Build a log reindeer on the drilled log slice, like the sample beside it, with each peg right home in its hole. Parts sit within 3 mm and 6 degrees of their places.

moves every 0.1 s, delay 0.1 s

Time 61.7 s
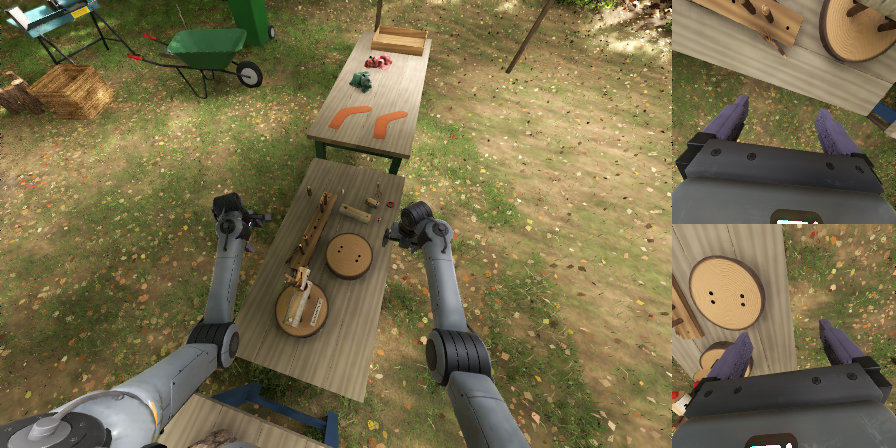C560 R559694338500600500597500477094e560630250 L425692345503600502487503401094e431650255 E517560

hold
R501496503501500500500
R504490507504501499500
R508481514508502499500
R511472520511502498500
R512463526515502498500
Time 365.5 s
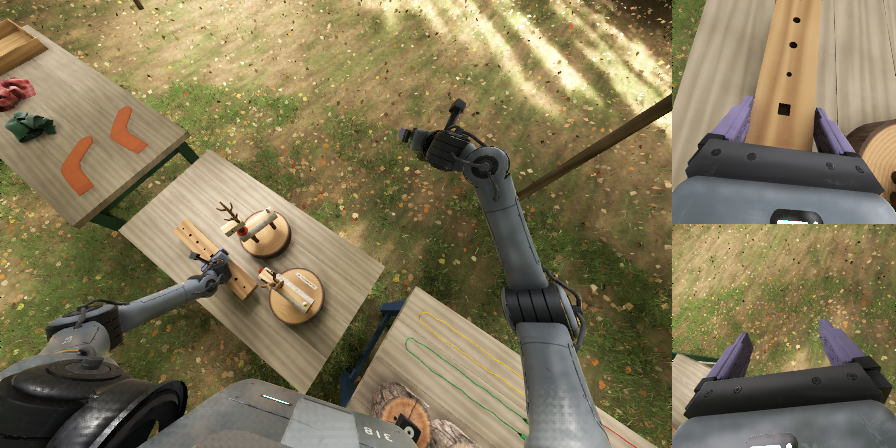C569 R562634372503564577598513485094e595614252 L368747305445572542561501579082e379631240 E515569

L501515502
L501513501
R500500500 L501510501
L501507500
L500504500
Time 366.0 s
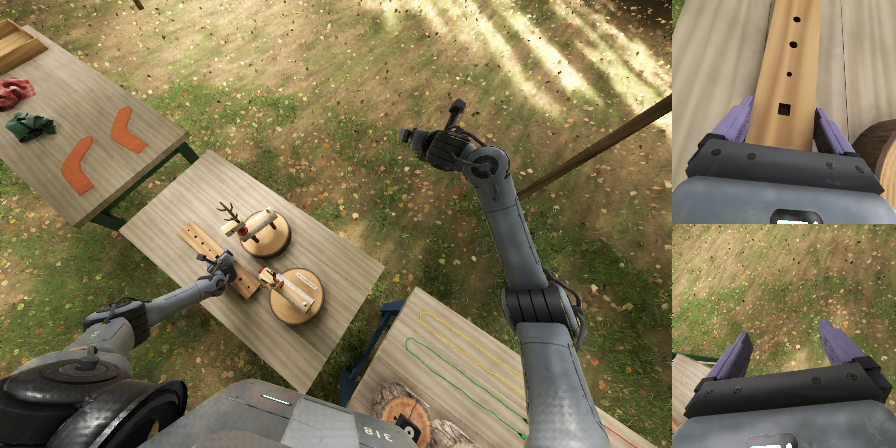C569 R562634372503564577598513485094e595614252 L368754306445572542561501579082e387637241 E515569

L500502500
L500501500499500499500
hold
hold
L500501500501500499512
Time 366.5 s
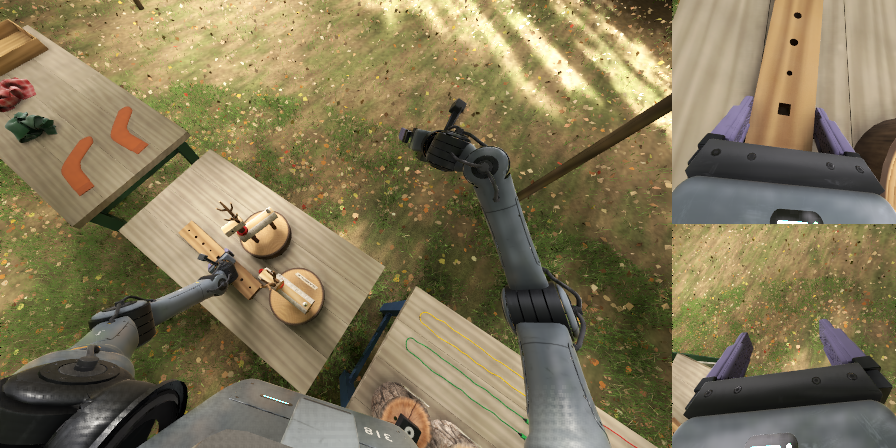C569 R562634372503564577598513485094e595614252 L368755306445572542561501579082e387637241 E515569

hold
hold
hold
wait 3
L500497500
L500493500
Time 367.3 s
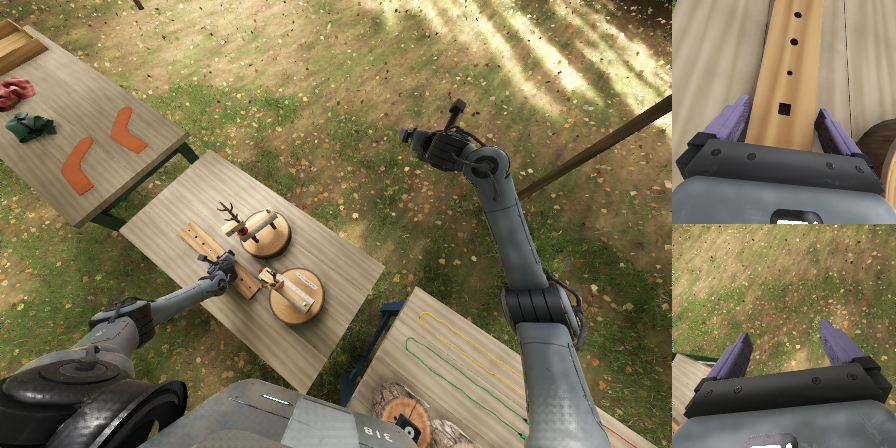C569 R562634372503564577598513485094e595614252 L369755306445572542561500579094e387636241 E515569

L499486500
L499478499
L497468497501498499500
L495461495502497498500
L491455494504495497500
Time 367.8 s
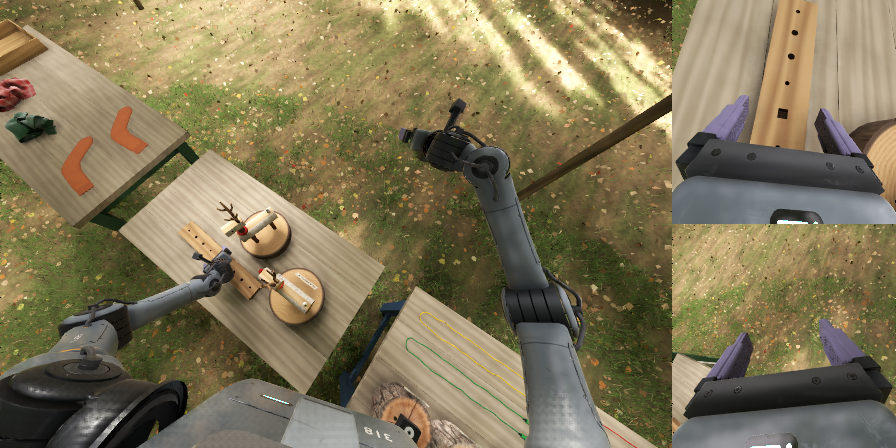C569 R562634372503564577598513485094e595614252 L368743305445573542560499580094e374626238 E515569

L488451492505493496500
L487450492506492495500
L487452494506491495500
L488456497507490494500
L489460500509488493500
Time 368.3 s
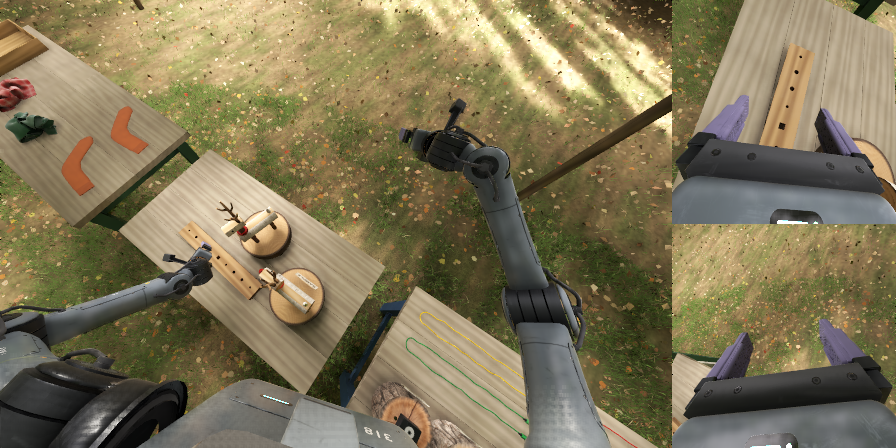C569 R562634372503564577598513485094e595614252 L362717301446573542548486587094e358602235 E515569

L490463502509487492500
L490465503510487492500
L490467504510487492500
L493470505509487492500
L494469506509487492500e510446552
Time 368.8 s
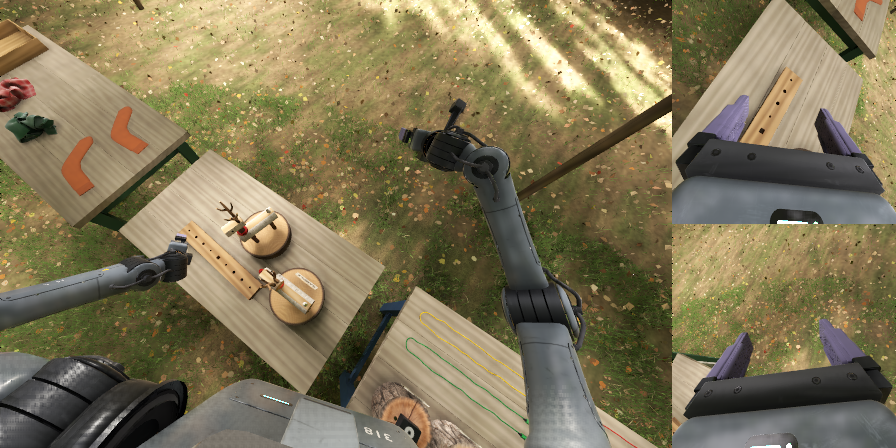C569 R562634372503564577598513485094e595614252 L356697302447573542522464591094e354578246 E515569

L492468505509487492500e518444549
L488465504509486492500e518447534
L488466503509485491500e516454520
L490465504510485492500
L490466504510486492500
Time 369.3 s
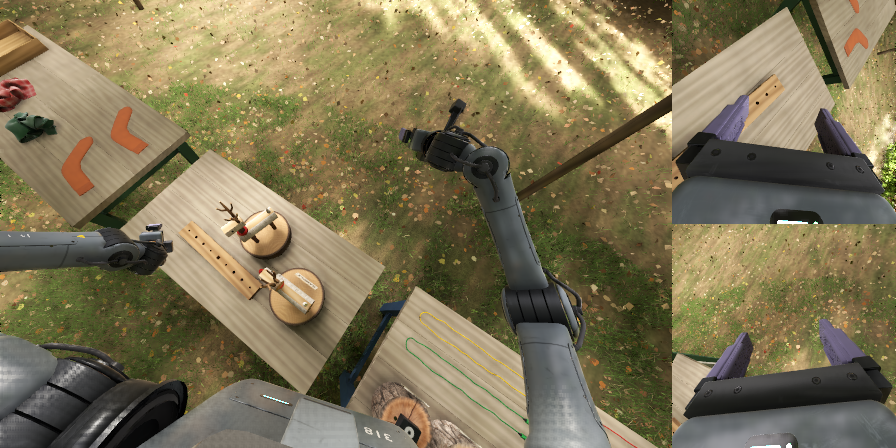C569 R562634372503564577598513485094e595614252 L352679305448574542493447584094e362550263 E515569

L490466503510486492500
L490466504510486492500
L491468504509487492500e512467494
L492470504509488492500e512470493
L494476503507490494500
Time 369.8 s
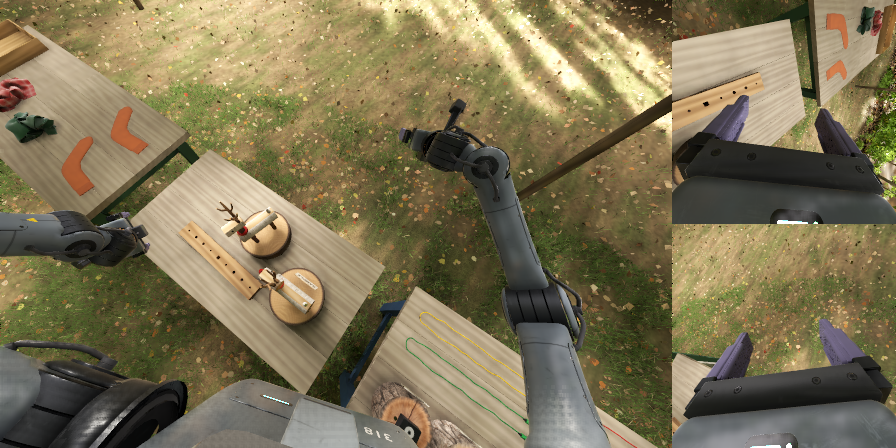C569 R562634372503564577598513485094e595614252 L347660307448574543464436568094e369531260 E515569

L496484502504493496500
L498493501502497498500
L499498500
hold
hold
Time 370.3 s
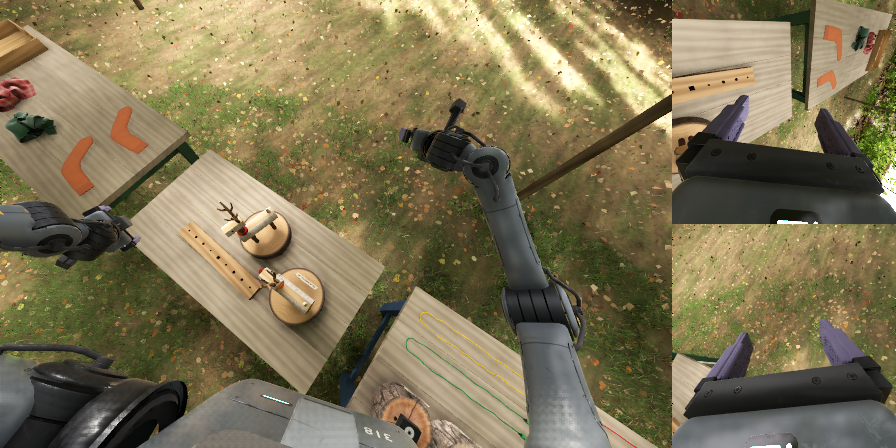C569 R562634372503564577598513485094e595614252 L345654307449574543455434560094e370527258 E515569

hold
hold
L501500500
hold
L501501500
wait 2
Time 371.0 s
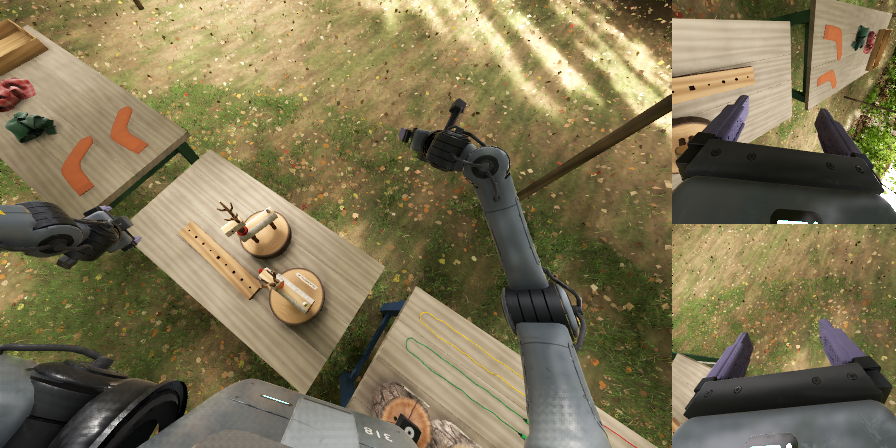C569 R562634372503564577598513485094e595614252 L346655307449574543455434560094e370528259 E515569

hold
B502499500
B506498500
B511496500
B516494500
B520493500
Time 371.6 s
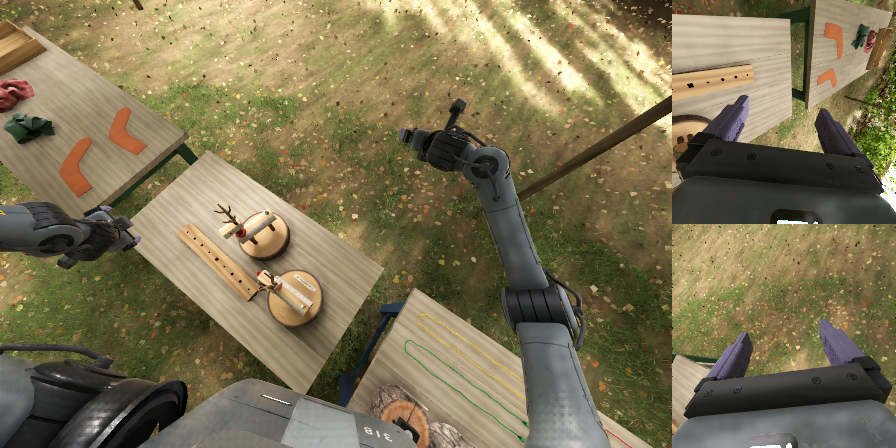C569 R562634372503564577598513485094e595614252 L346655307448574543455434560094e370528259 E515569

B525491500
B529489500
B534488500
B538486500
B542485500
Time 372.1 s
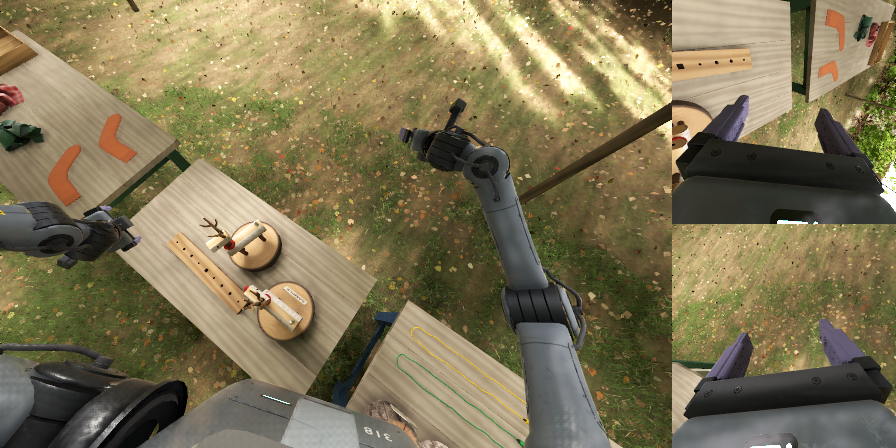C569 R562634372503564577598513485094e595614252 L346655307448574543455434560094e370528259 E515569

B545484500
B549482500
B552481500
B555480500
B558479500
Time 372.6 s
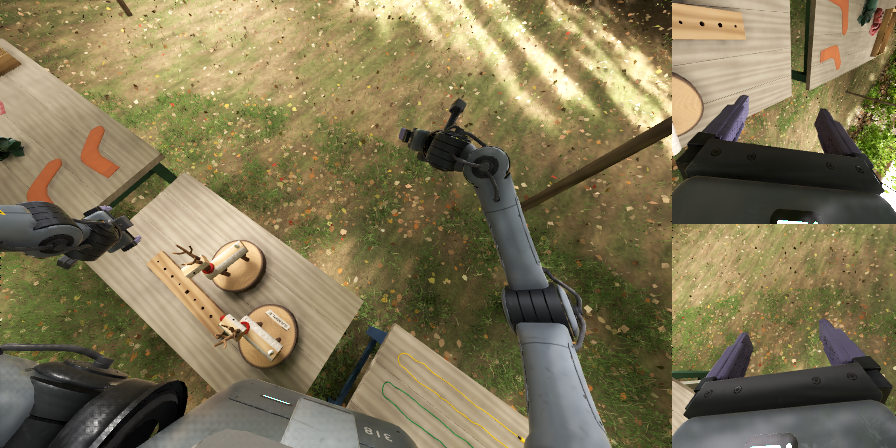C569 R562634372503564577598513485094e595614252 L346655307449574543455434560094e370528259 E515569

B561478500
B563477500
B564476500
B566476500
B567475499
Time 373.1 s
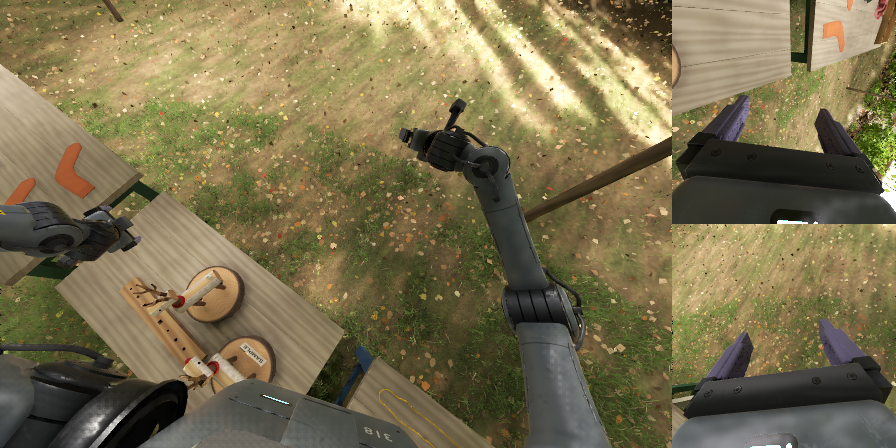C569 R562634372503564577598513485094e595614252 L346655307449574543455434560094e370528259 E515569

B568475499
B569475500
B569475500
B569475500
B569475500
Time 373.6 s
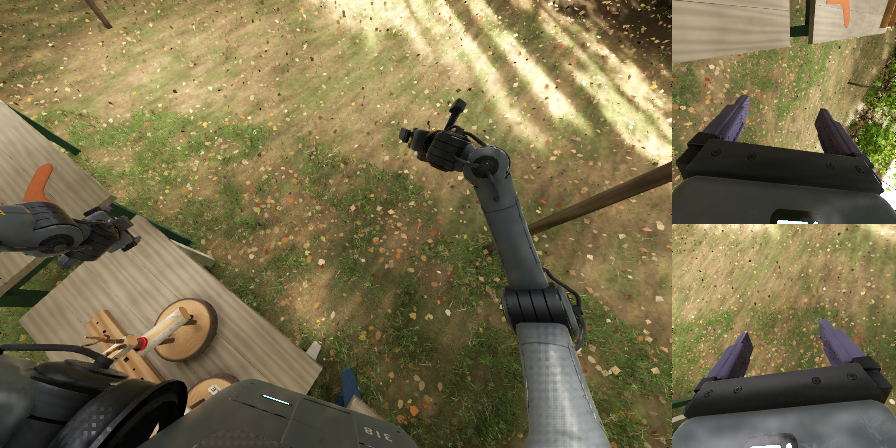C569 R562634372503564577598513485094e595614252 L346655307449574543455434560094e370528259 E515569

B568475500
B566476500
B565477500
B563477500
B561477500
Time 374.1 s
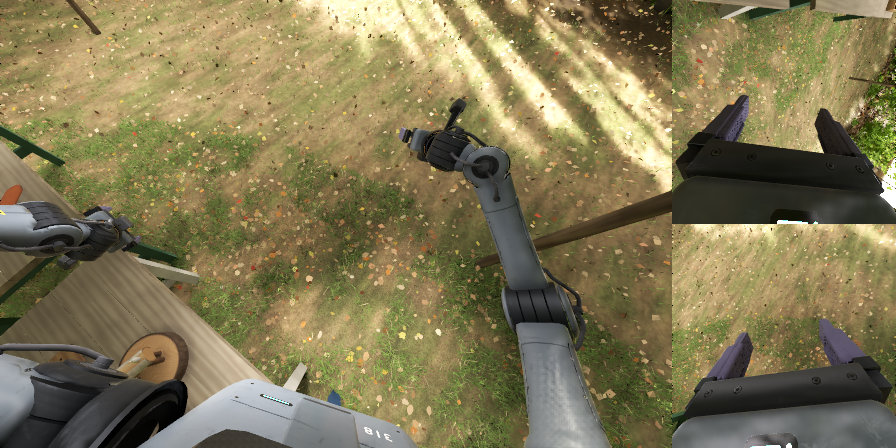C569 R562634372503564577598513485094e595614252 L346655307448574543455434560094e370528258 E515569

B558478500
B556480500
B553481500
B550482500
B547483500
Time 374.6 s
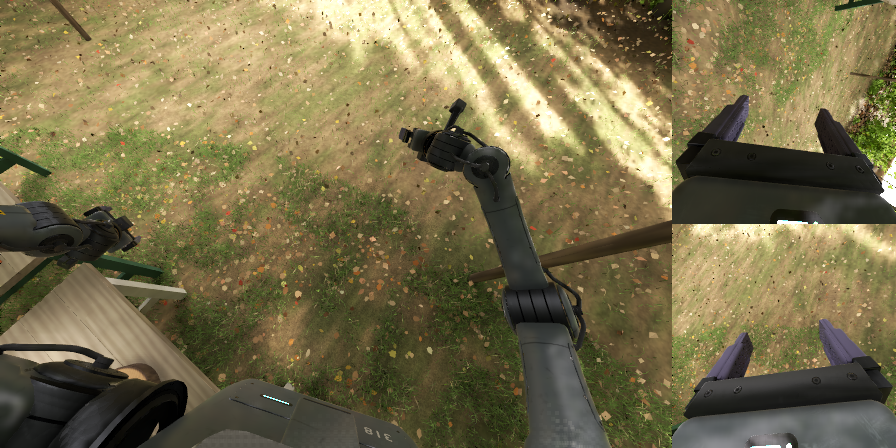C569 R562634372503564577598513485094e595614252 L346655307449574543455434560094e370528259 E515569

B543485500
B538486500
B534487500
B530489500
B526491500
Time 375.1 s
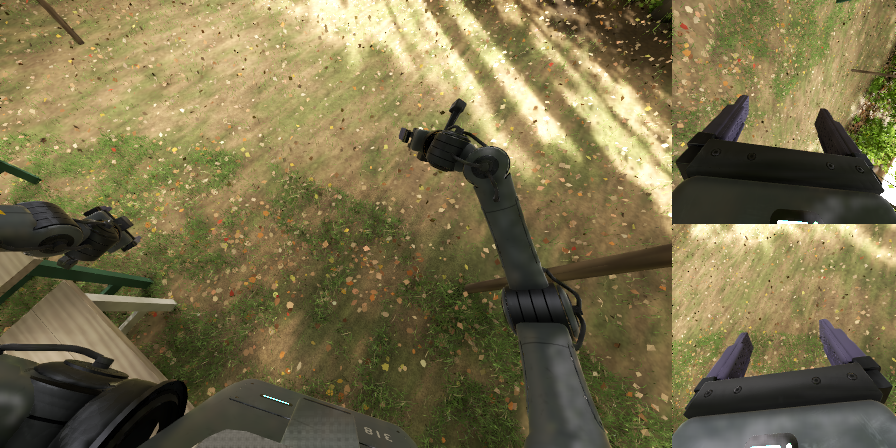C569 R562634372503564577598513485094e595614252 L346655307449574543455434560094e370528258 E515569

B522492500
B517494500
B512496500
B507497500
hold
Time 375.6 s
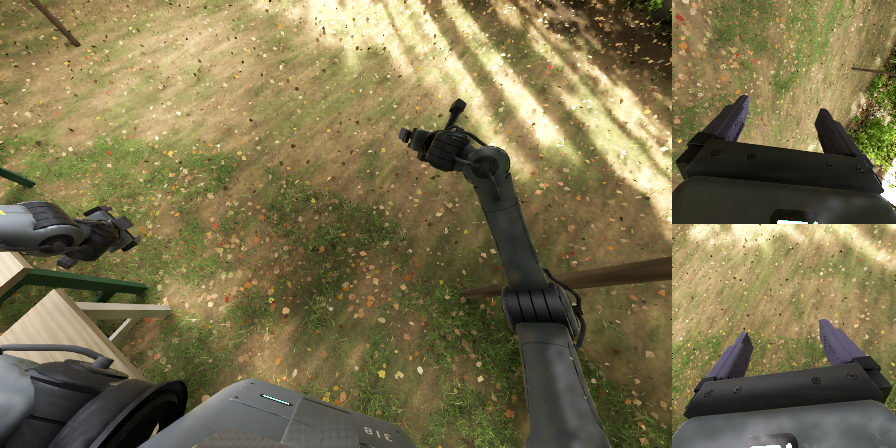C569 R562634372503564577598513485094e595614252 L346655307448574543455434560094e370528258 E515569

L500500499
hold
hold
hold
hold
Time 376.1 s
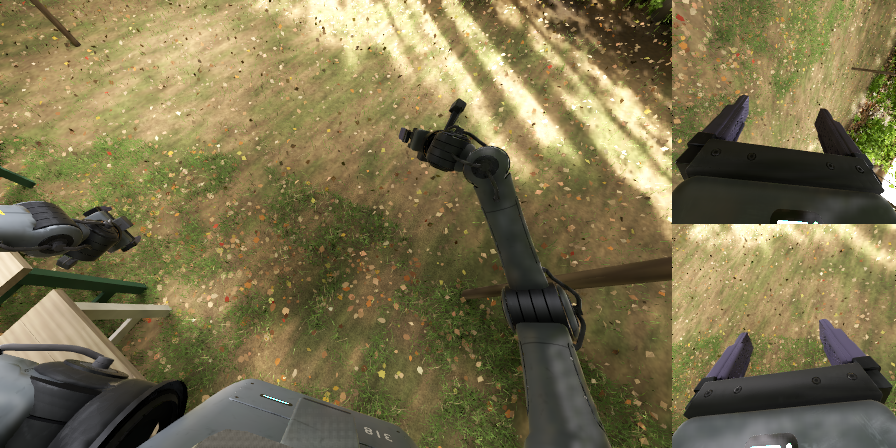C569 R562634372503564577598513485094e595614252 L346655307449574543455434560094e370527258 E515569

L502505498500498499460
L504512495501494497460
L507522490501490495460
L510530487501487494500
L512535485501484493460
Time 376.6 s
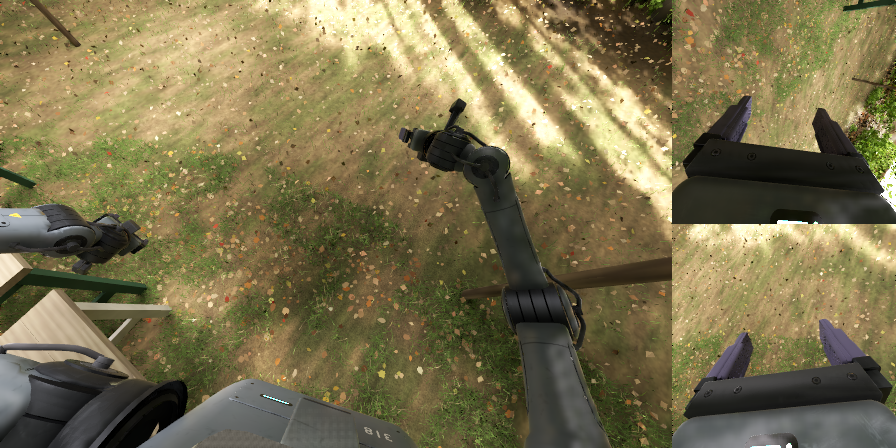C569 R562634372503564577598513485094e595614252 L349664303448577537443437552072e365537258 E515569

L512537485502483492466
L513538484502483492500
L513537484502483493500
L513537485502484492500
L514537485501484492500
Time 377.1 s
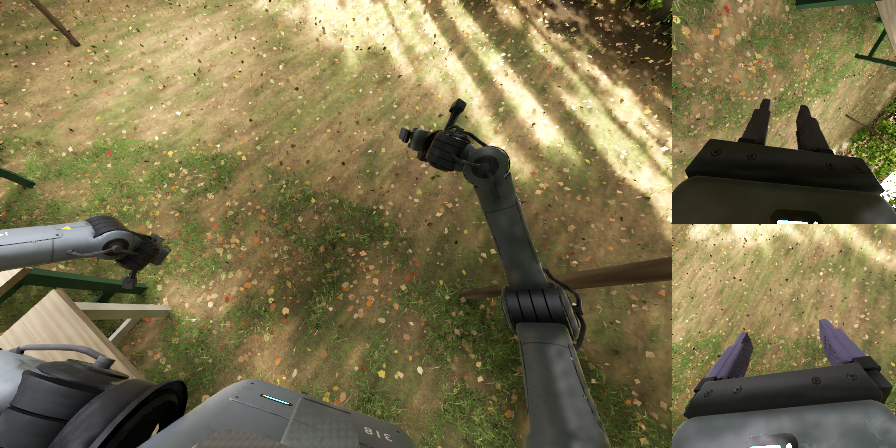C569 R562634372503564577598513485094e595614252 L356684295451584523421446528038e356561253 E515569

L513537485501483492500
L514537485502483492500
L514537484502483492500
L514537484502484492500
L514537485502484492500
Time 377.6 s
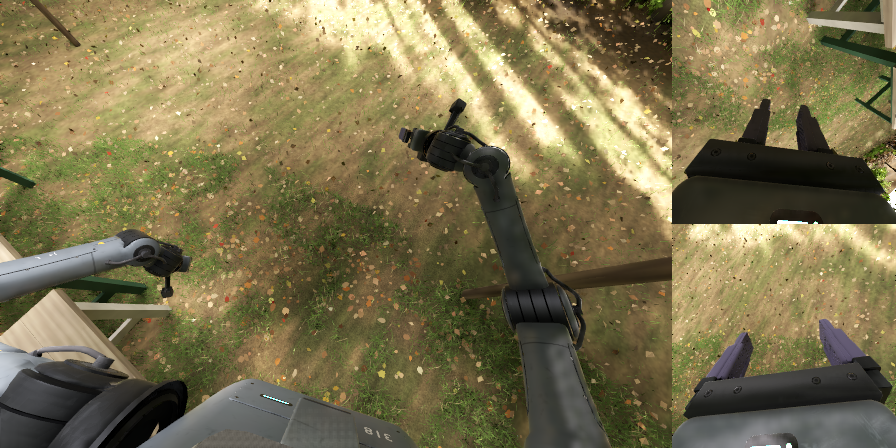C569 R562634372503564577598513485094e595614252 L364705287459590511409458498038e354583246 E515569

L514537485501483492500
L514536485501483492500e505533485
L514536486502483492500
L514537485502484492500
L514537486502484492500
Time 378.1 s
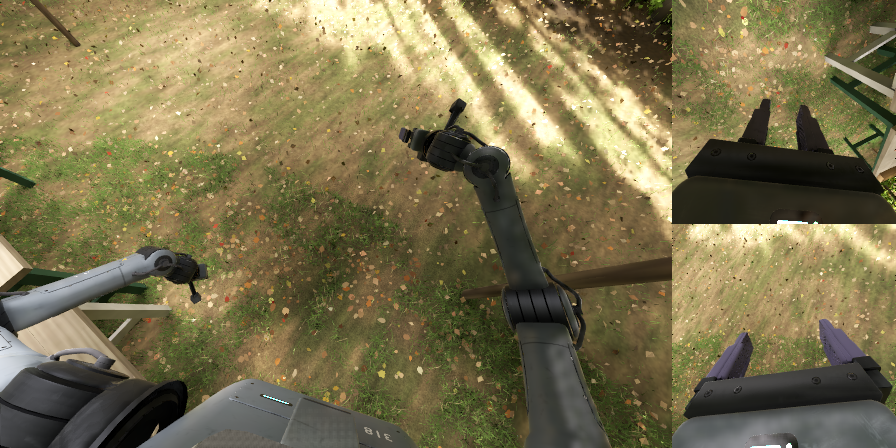C569 R562634372503564577598513485094e595614252 L371726279471596502409473467038e358601239 E515569

L514536485502483492500
L515536485502483492500
L515536486502484492500
L515536487502484492500
L514536487502483492500
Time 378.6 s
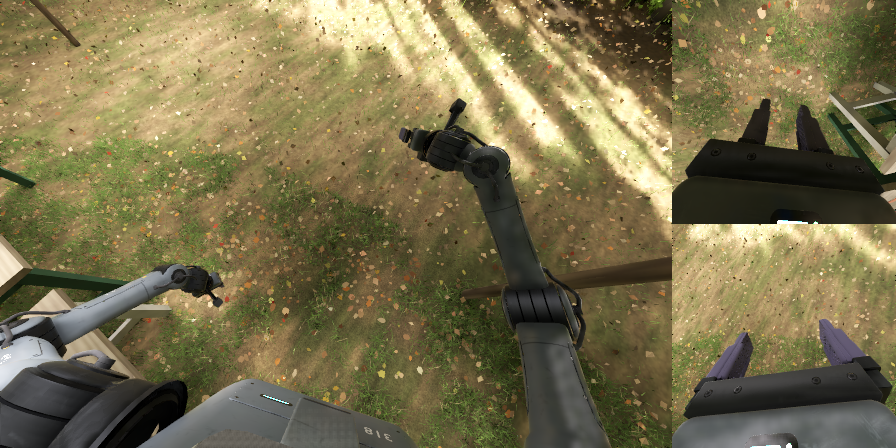C569 R562634372503564577598513485094e595614252 L380746271485599499422488439038e365617231 E515569

L514536486502483493500
L514535487502484493500
L514531488502486493500
L510523492501489495500
L506514495501493497500
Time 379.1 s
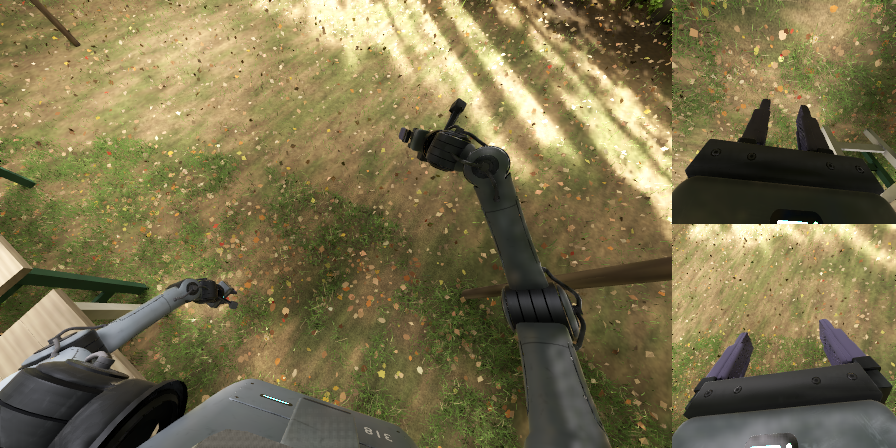C569 R562634372503564577598513485094e595614252 L387763264498600499441498419038e376630226 E515569

L502506498501497498500
L500502498
hold
hold
hold
R500502500 L500501500
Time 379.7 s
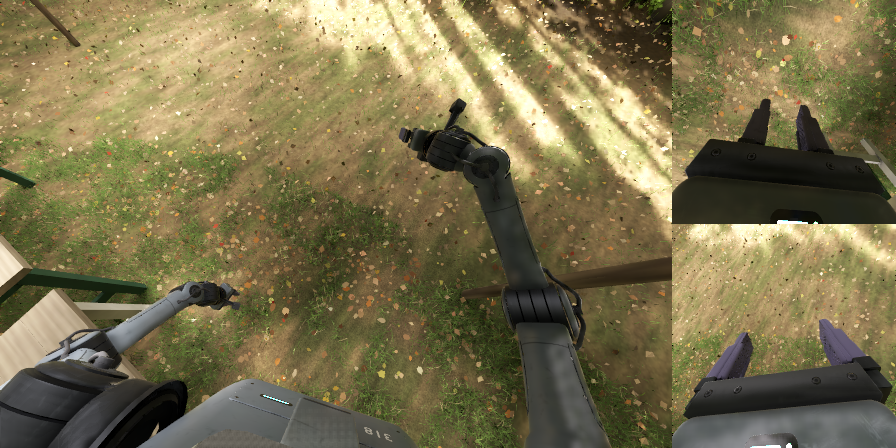C569 R562634372503564577598513485094e595614252 L388765264500600500443500418038e377631225 E515569

R500505500e500505500 L500504500e499503503
R500508500e500509500 L500508500e498507503
R500511500e500512500 L499511500e499511501
R500513500e500514500 L500514500e500514500
R500517500e500517500 L501517500e500518500
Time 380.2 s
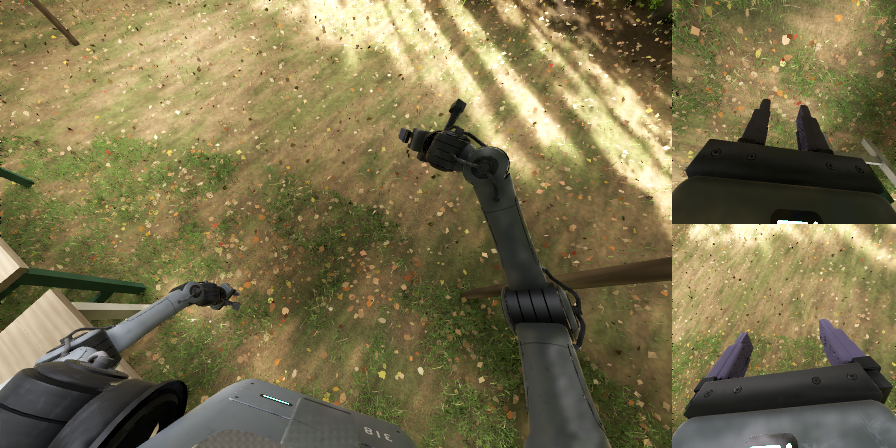C569 R562634372503564577598513485094e595614252 L387765264500600500443500418038e377631226 E515569

R500520500e500520500 L500520500e500520500
R500522500e501521500 L500523500e502522501
R500525500e501521499 L500525500e504524501
R500524500e501521499 L500523500e503523501
R500521500e500520500 L500520500e500520500
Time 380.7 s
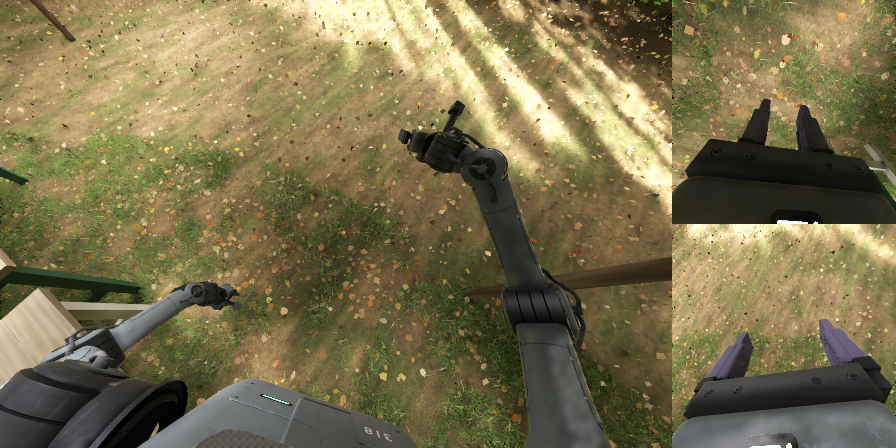C569 R562636372503564577598513485094e595614252 L388767264500600500443500418038e378632226 E515569

R500519500e500520500 L499520500e500520500
R500519500e500520500 L499520500e500520500
R500520500e500520500 L500520500e500520500
R500519500e500520500 L500519500e499519500
R500520500e500520500 L500519500e500520500
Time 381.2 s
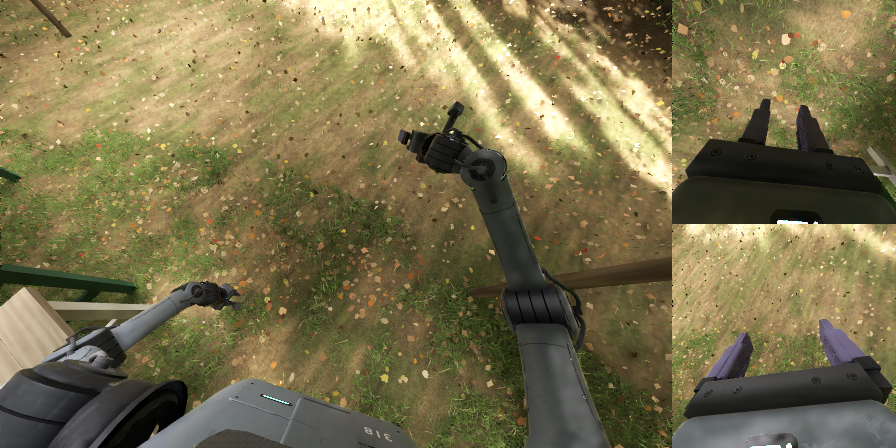C569 R562635372503564577598513485094e595614252 L388767264500600500443500418038e378632226 E515569

R500519500e500519500 L500519500e500519500
R500518500e500519500 L500519500e500519500
R501518500e500519500 L500518500e499519500
R500520500e500520500 L500520500e500520500
R500521500e500520500 L500520500e500521500
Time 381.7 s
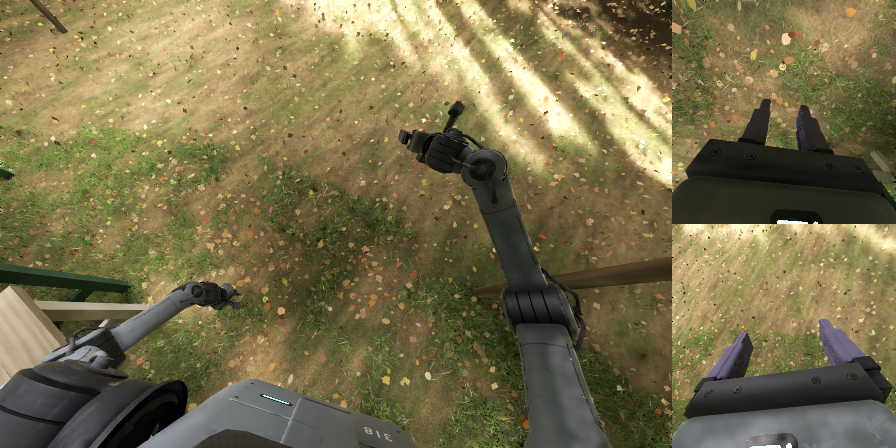C569 R562635372503564577598513485094e595614252 L387767264500600500443500418038e378632226 E515569

R500520500e500520500 L500519500e500520500
R500518500e500519500 L500519500e500519500
R500519500e500519500 L500520500e500520500
R500519500e500520500 L500520500e499520500
R500521500e500521500 L500521500e500521500
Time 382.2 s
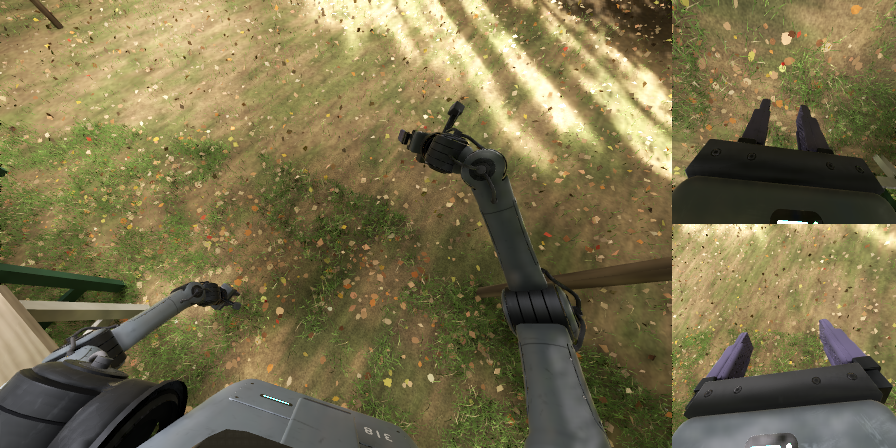C569 R562635372503564577598513485094e595614252 L388767264500600500443500418038e378632226 E515569

R500521500e500521500 L500520500e500521500
R500520500e500520500 L500519500e499520500
R500521500e500520500 L500521500e500520500
R500521500e500521500 L500521500e500521500
R501521500e500521500 L500521500e500521500
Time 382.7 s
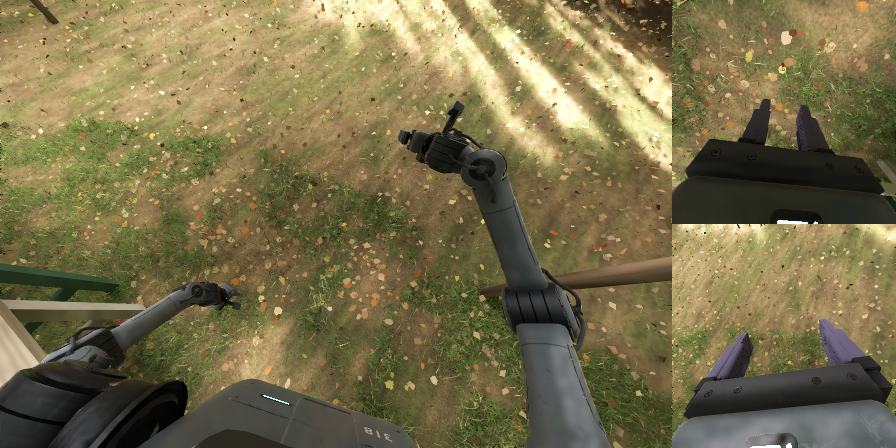C569 R562635372503564577598513485094e595614252 L388767264500600500443500418038e378632226 E515569

R500520500e500520500 L500520500e500520500
R500520500e500520500 L500520500e501520500
R500519500e500520500 L500519500e500520500
R500520500e500520500 L500520500e500520500
R500520500e500520500 L500520500e500520500
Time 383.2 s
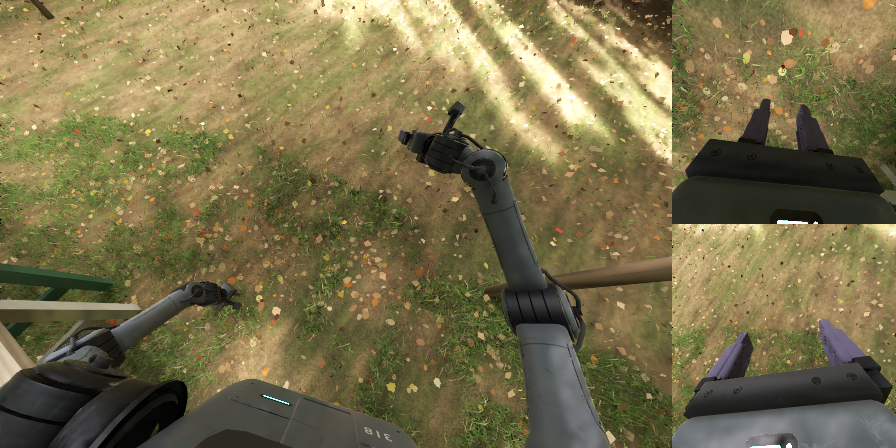C569 R562635372503564577598513485094e595614252 L387767264500600500443500418038e378632226 E515569

R500520500e500520500 L500520500e500520500
R500519500e500520500 L500519500e499520500
R500520500e500520500 L500520500e500520500
R500520500e500520500 L500520500e500520500
R500520500e500520500 L500520500e500520500
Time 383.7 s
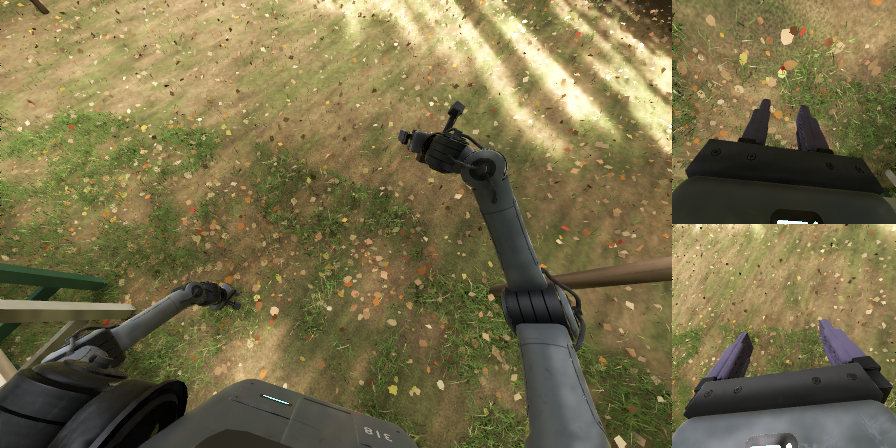C569 R562635372503564577598513485094e595614252 L388767264500600500443500418038e378632226 E515569

R500519500e500520500 L500520500e500520500
R500519500e500519500 L500519500e499519500
R500520500e500520500 L500519500e499519500
R500519500e500520500 L500519500e499519500
R500517500e500519501 L500517500e497518499
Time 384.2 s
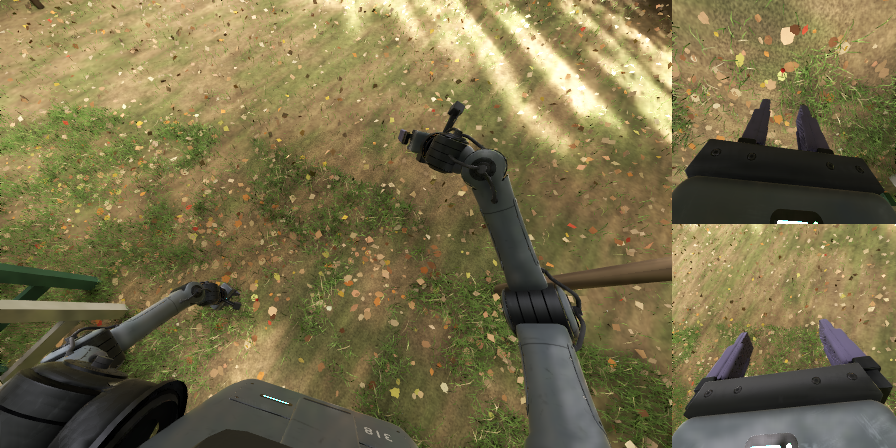C569 R562635372503564577598513485094e595614252 L388767264500600500443500418038e378632226 E515569

R500513500e499517502 L500513500e495515498
R500509500e499513501 L500509500e497511499
R499507500e499507500 L500507500e500507500
L500504500e501504501
hold
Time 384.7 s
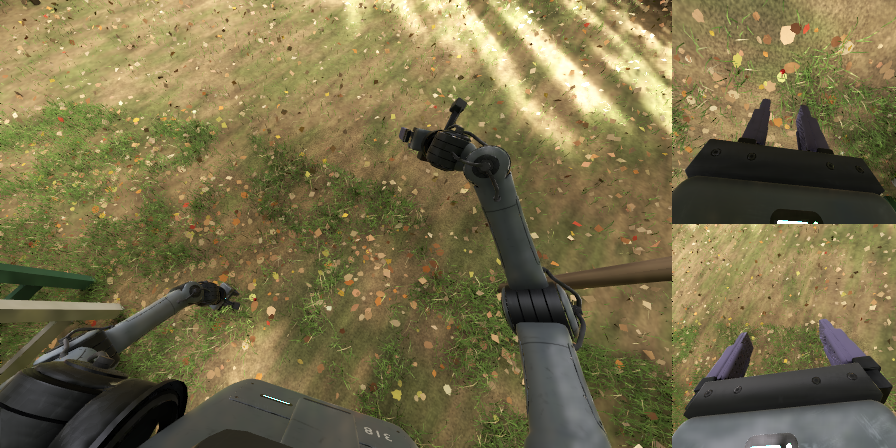C569 R562633372503564577598513485094e595614252 L387765264500600500443500418038e376630226 E515569

hold
hold
R500502500 L500502500
R500506500e500505500 L500505500e501506500
R500511500e500511500 L500510500e500511500
R500515500e500516500 L500515500e499515500
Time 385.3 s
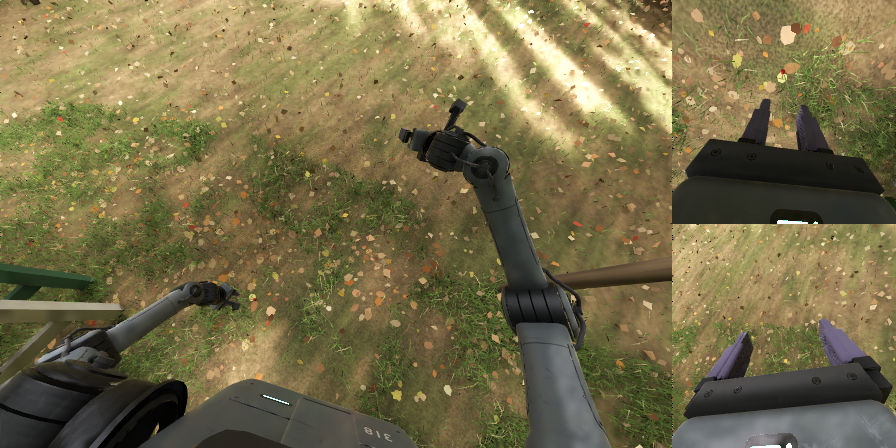C569 R562634372503564577598513485094e595614252 L387765264500600500443500418038e377631226 E515569

R500518500e500519500 L500519500e500519500
R500523500e501521499 L500523500e502522500
R500527500e501522498 L500526500e505525501
R501524500e501521499 L501524500e503523501
R501521500e501521500 L501522500e501521501
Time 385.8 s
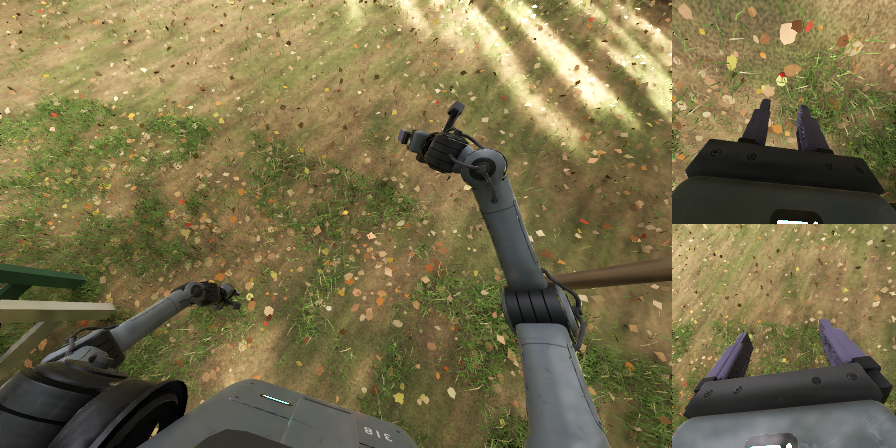C569 R562636372503564577598513485094e595614252 L388767264500600500443500418038e378632226 E515569

R500520500e500521500 L499521500e500521500
R499521500e500521500 L499521500e500521500
R500519500e500520500 L499519500e499519500
R500520500e500520500 L500520500e500520500
R500520500e500520500 L500519500e500520500
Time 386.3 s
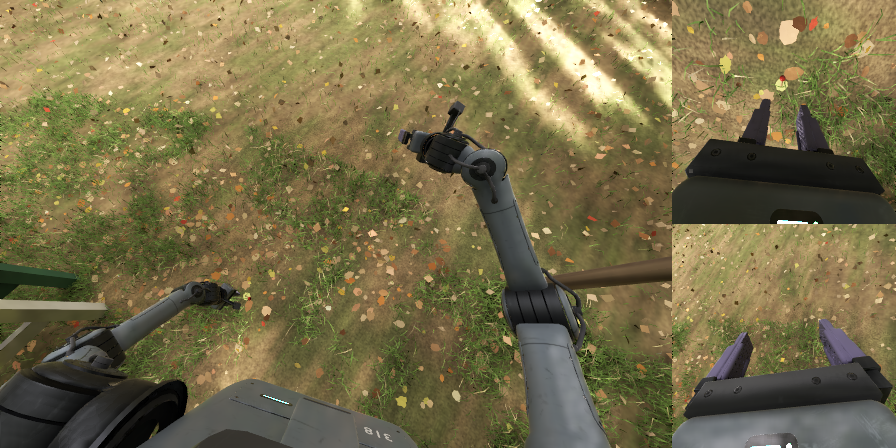C569 R562635372503564577598513485094e595614252 L387767264500600500443500418038e378632226 E515569

R500519500e500520500 L500519500e499519500
R500519500e500520500 L500520500e500520500
R500521500e500520500 L500521500e501521500
R500521500e500520500 L500520500e500520500
R501520500e500520500 L500520500e500520500
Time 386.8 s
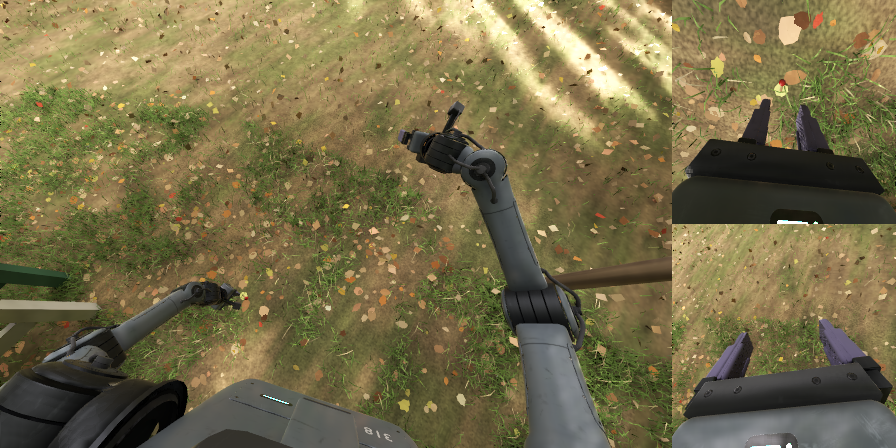C569 R562636372503564577598513485094e595614252 L388767264500600500443500418038e378632226 E515569

R500520500e500520500 L500520500e500520500
R500520500e500520500 L500520500e500520500
R500519500e500520500 L500519500e500520500
R500518500e500519500 L500518500e499519500
R500519500e500519500 L500519500e499519500
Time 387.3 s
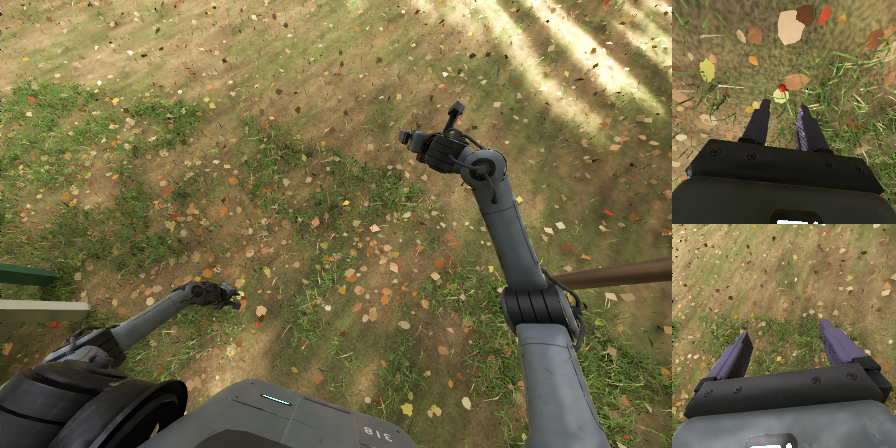C569 R562635372503564577598513485094e595614252 L388767264500600500443500418038e378632226 E515569

R500519500e500520500 L500520500e500520500
R500521500e500520500 L500520500e500521500
R500519500e500520500 L500519500e499519500
R500515500e500519501 L500515500e496517499
R500510500e499515502 L500510500e495512498
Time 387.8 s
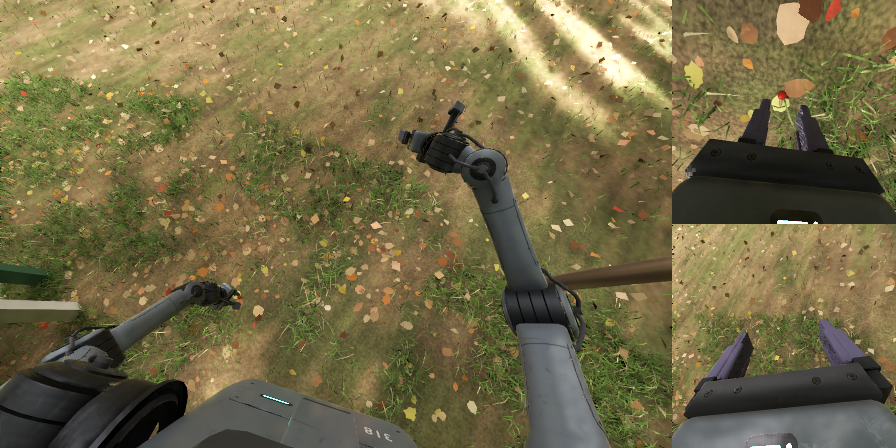C569 R562634372503564577598513485094e595614252 L388766264500600500443500418038e377631226 E515569

R500506500e499508501 L500506500e498507499
hold
hold
hold
R500501500
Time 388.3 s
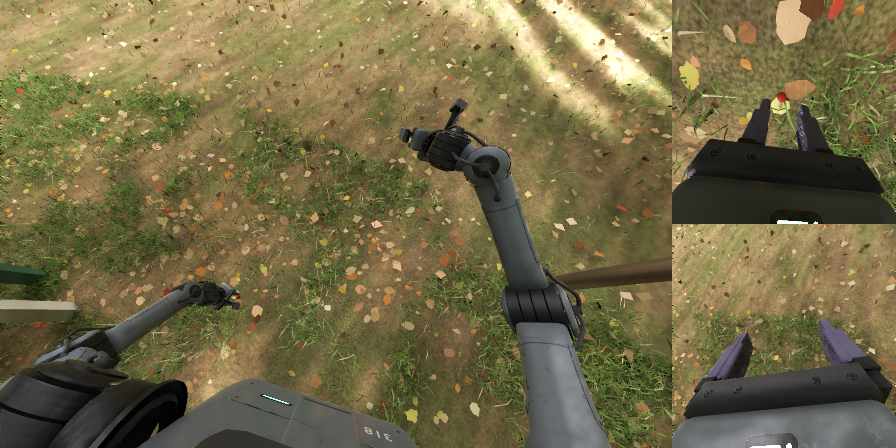C569 R562633372503564577598513485094e595614252 L388765264500600500443500418038e376630226 E515569

hold
L500503500
L500507500
L501514501
L502522501500501500500
L502526501
